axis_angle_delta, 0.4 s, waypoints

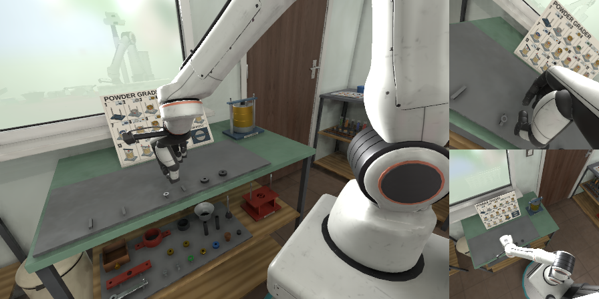R 558 144 54, 4 -2 -100, 97 -25 5, 3, tips 24 49 154, 25 85 157, 9 61 105, -14 57 94, -31 56 84. Base. Camera 56 403 392, 63 -64 -43, -73 -68 -6

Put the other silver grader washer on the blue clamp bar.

position: -2.0 2.5 -2.6; rotation: 0.19 0.89 -0.41 1.2; gripper: 0.3; thumb: 0.0 0.0 0.0; index: 0.0 0.0 0.0; middle: 0.0 0.0 0.0; ring: 0.0 0.0 0.0; little: 0.0 0.0 0.0
base: 0.0 0.0 0.0
